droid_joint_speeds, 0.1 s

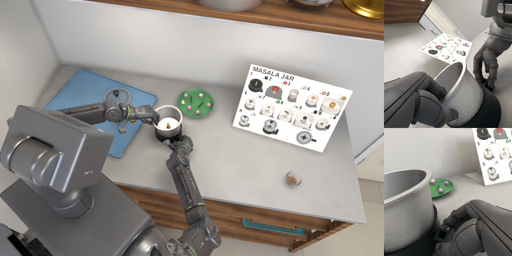R joints 29 5 -64 75 -11 -40 109, 525 131 24, 18 68 -71, 97 -25 0, 16, tips 13 23 105, 20 52 106, 4 52 105, -8 36 47, -18 35 43. L joints 5 56 -28 105 68 -21 -20, 499 244 88, 33 -23 -92, -75 53 -40, 0, tips 13 -31 105, 20 -43 106, 5 -45 105, -8 -36 47, -18 -35 42. Torso joints 796. Base. Camera 43 -269 1082, 45 31 -83, 62 -78 5

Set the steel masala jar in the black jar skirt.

[0.00, 0.00, 0.00, 0.00, 0.00, 0.00, 0.00, 0.98, 0.000, 0.000, 0.000, 0.000, 0.000, 0.000, 0.000, 0.000, 0.000, 0.000, 0.000, 0.000, 0.000, 0.000, 0.000, 0.00, 0.00, 0.00, 0.00, 0.00, 0.00, 0.00, 1.00, 0.000, 0.000, 0.000, 0.000, -0.018, 0.001, 0.001, -0.017, 0.001, 0.000, 0.000, 0.000, 0.000, 0.000, 0.000, 0.000, 0.000, 0.000, 0.00]
